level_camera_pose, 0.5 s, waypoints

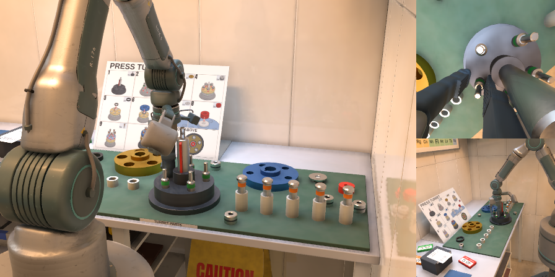R -104 483 1105, 0 100 -1, 14 -1 -99, 31. Base. Camera 556, 0 34 94, 100 1 0
R474621526500600499514499401031 B500500500

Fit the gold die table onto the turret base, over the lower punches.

R473601528500600499509499400031
